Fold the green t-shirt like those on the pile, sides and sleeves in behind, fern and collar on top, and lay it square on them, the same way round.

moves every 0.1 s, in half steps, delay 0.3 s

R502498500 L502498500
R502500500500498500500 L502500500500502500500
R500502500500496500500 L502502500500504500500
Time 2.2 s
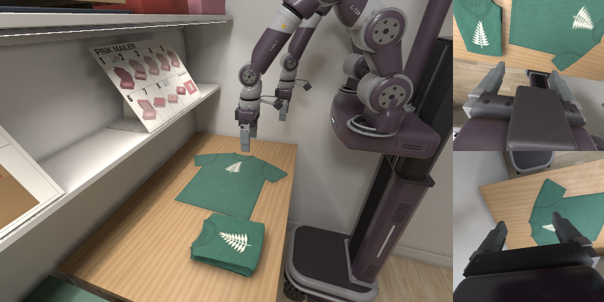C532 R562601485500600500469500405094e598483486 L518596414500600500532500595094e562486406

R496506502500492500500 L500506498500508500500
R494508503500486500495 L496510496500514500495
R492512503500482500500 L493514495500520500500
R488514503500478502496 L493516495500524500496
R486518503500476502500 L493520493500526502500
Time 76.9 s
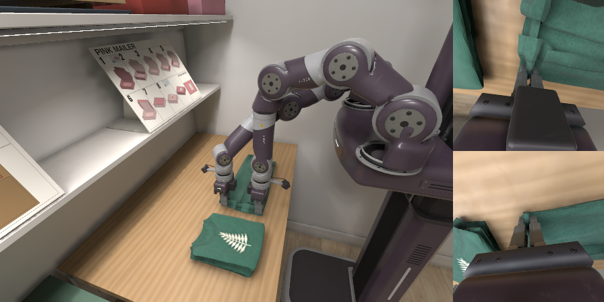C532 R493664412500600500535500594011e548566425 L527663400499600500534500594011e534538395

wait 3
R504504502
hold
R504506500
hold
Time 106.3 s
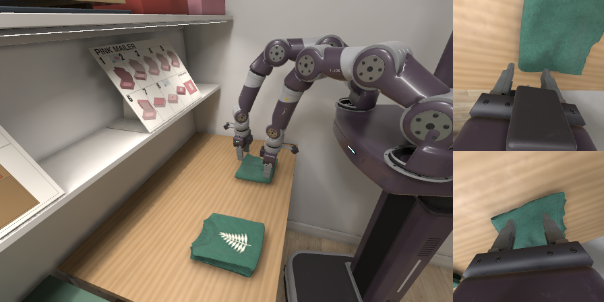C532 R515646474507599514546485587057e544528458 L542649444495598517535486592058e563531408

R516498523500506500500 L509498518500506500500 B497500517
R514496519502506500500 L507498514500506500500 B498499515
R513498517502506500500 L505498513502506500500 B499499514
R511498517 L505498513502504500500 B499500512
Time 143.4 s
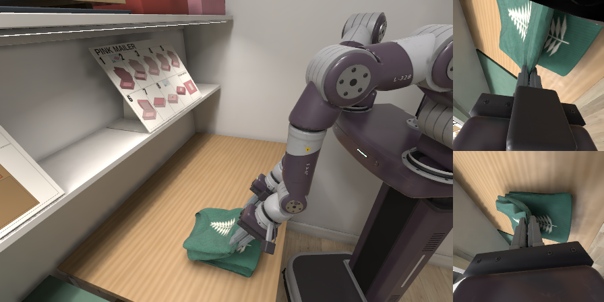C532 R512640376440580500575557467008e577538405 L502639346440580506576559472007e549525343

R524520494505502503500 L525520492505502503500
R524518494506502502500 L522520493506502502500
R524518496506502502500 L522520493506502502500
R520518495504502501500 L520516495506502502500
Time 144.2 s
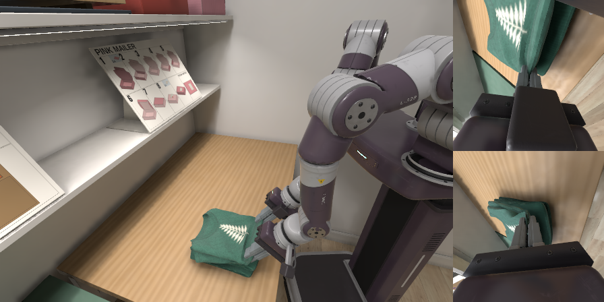C532 R522649373437577507572562470008e582545398 L512648343438577515573564475007e549535334

hold
hold
hold
R503500503
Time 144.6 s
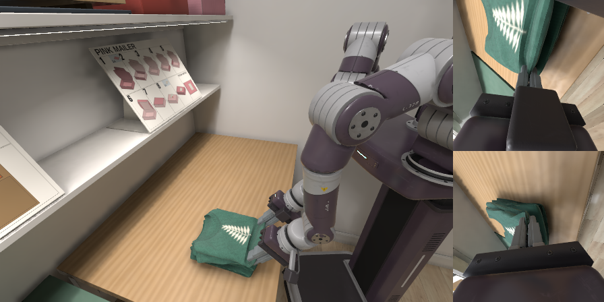C532 R523650372436577509572563470008e582547397 L514650342438576516573564476007e549537332

R505500503 L503498503
R505498505 L505498503
R505498505 L505496503498500499507
hold
R504498501500500500506 L503498503500500500510
L504498501500500500505
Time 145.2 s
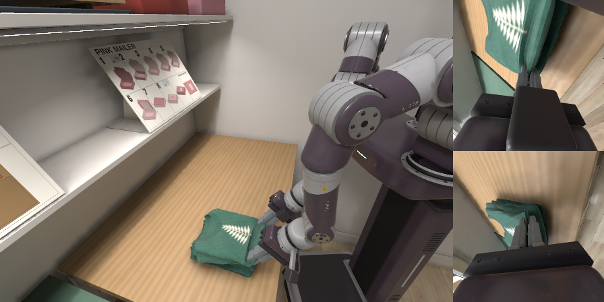C532 R524650373436577509572563471008e583547397 L514649342438576516573564476007e549537332

hold
hold
hold
hold
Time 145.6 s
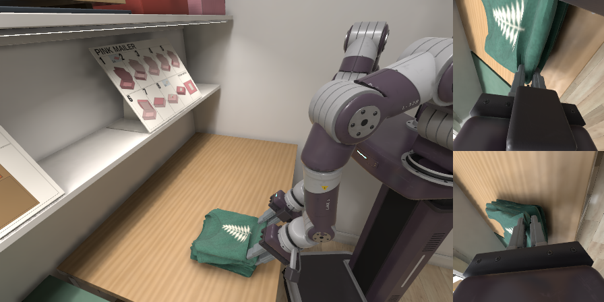C532 R524650373437577509572563471014e583547397 L515649343438577516573564476013e549537333

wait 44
R503498503499500502508 L502496501499500502508
L504496501
R504496501500500500508 L504498501500500500515
L504498501
R502496501
hold
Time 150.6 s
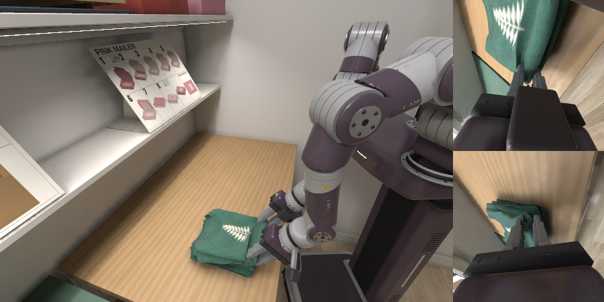C532 R524650373436576509572563470022e583547397 L515649342437576516572564476022e550537333

L501496502
hold
hold
R504498501 L504498501
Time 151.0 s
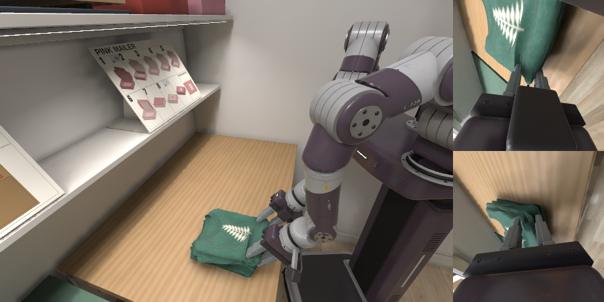C532 R525650373436577509572563471030e583546397 L515649342438577516573564476030e550537332

R508498500 L506498500
R511496499498500499500 L511496499
R515494498499500498503 L515494498499500498503
R517492498 L518492496
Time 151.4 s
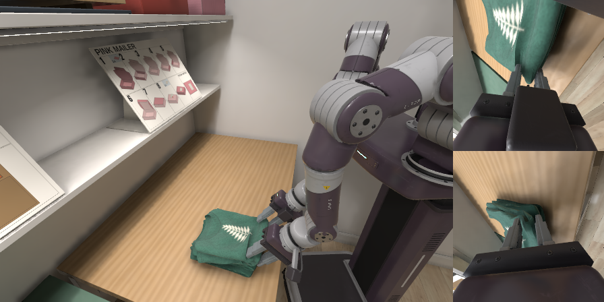C532 R525650373436577509572563470030e583546397 L516649342438577516573564476030e550536332

R519490497499500498500 L520490495499500498500
R520488495499500498500 L520488495
R520486495499500496503 L519486497499500496503
R518484496499500496500 L518484496499500496500
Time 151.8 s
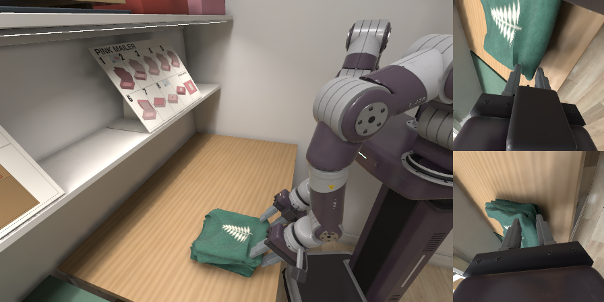C532 R528649372437577508573562470033e585545397 L519648341439577515574563475033e551535331

R516480496499500496504 L516480496497500495504
R517476498498500493500 L515476498495500495500
R515472498498500493503 L515472498495500495503
R513472499498500493500 L513472497496498493500
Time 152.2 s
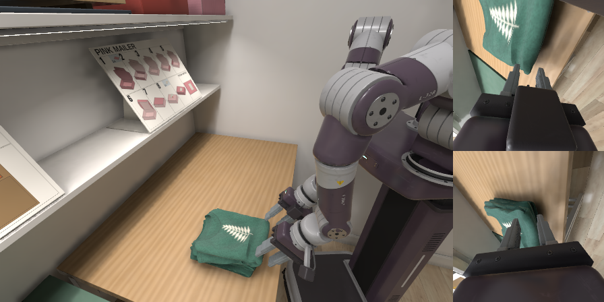C532 R532646370440579507574559470040e586541397 L523645340441579515575561475040e552531330

R511472499498500493504 L509470498496498493504
R508472500498500493500 L506470500495498495500
R506474502496500491504 L504474499493500496503
R505474505496502491500 L502476499493500496500
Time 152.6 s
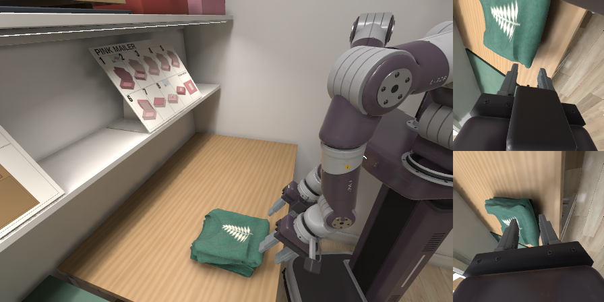C532 R535640370444582506577555469047e587534398 L525639339445583512578556474047e554524331

R506474510496502491503 L499474496495498497504
R507476514496502491500 L500474494495498497500
R506476518494502490504 L498474493493498496503
R507476522496502491500 L496476491492498498500
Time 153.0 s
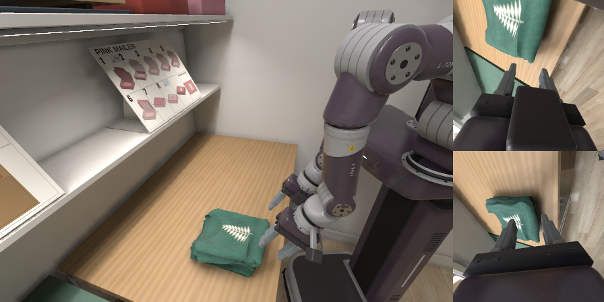C532 R536634370449586504581549467054e587528399 L526634338448585507580552472054e557517334

R506478526496502491503 L495476488492498498504
R505478528496502491500 L493476486493498496500
R505476530496502491504 L492476483493498496503
R505478535496504491500 L492476483495498497500
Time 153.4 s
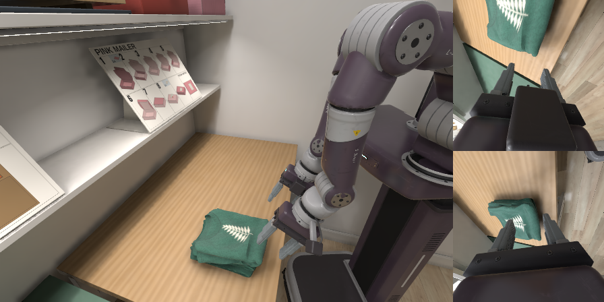C532 R537629374456590501584542465061e586520403 L525628336449586502582549470061e559511335

R505480536496504491500 L490476483494498498503
R503482536496502491500 L488480484492498498500
R501482535496502491504 L487482486
R500484533498502493500 L489484487495500497500
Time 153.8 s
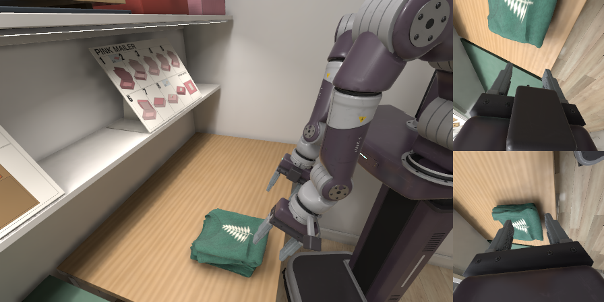C532 R538625381462593499586535462065e585513408 L523623332452587498584546469067e562506336

R501488527499502496500 L491486487494498498503
R501492519499500496500 L492490492
R503494513 L497494497498500499500
L501496498
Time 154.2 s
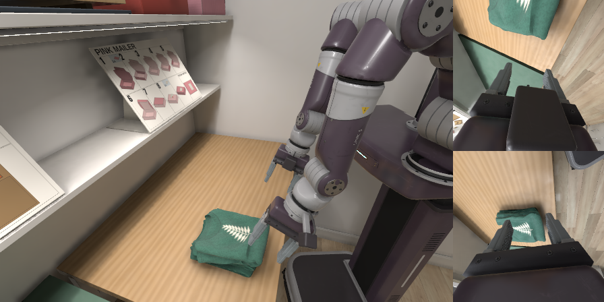C532 R538621388468595496587528460069e583507413 L520620328453588494585542468070e563503336

R501498502500502500500
hold
R501498502500500500500 L501498502
hold
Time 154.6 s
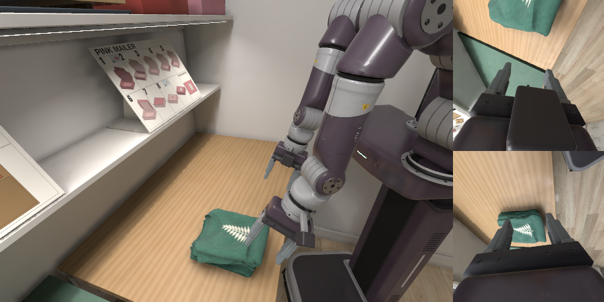C532 R538620390469595496588527460069e582505414 L519619327454588492585542468070e564502336

hold
hold
hold
hold
hold
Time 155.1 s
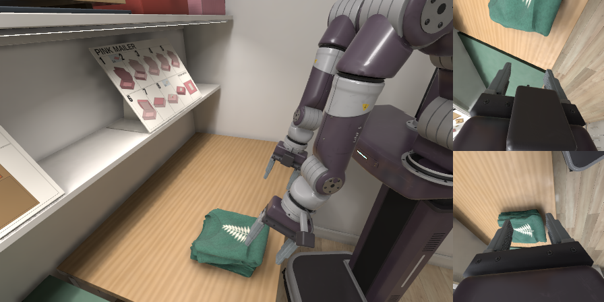C532 R537620390469595496587526459069e581505414 L519619327454588492585542468070e564502336

hold
hold
hold
hold
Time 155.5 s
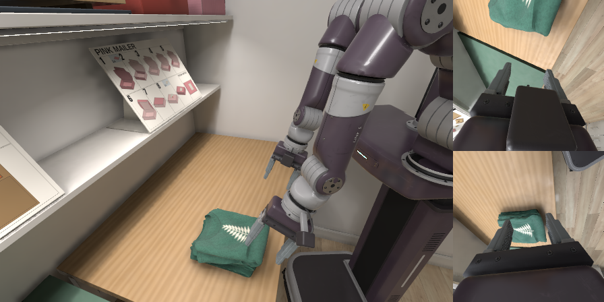C532 R537620390469595496587527459069e582505414 L519619327454588492585542468070e564502336

hold
hold
hold
hold
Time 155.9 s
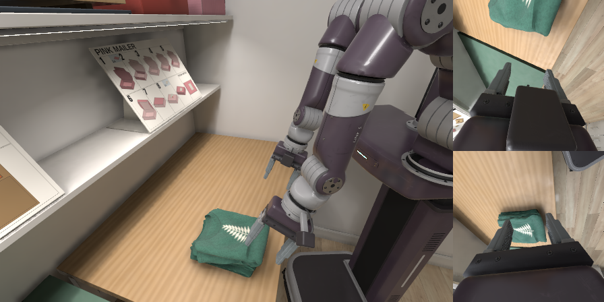C532 R537620390469595496587527459069e582505414 L519619327454588492585542468070e564502336

done
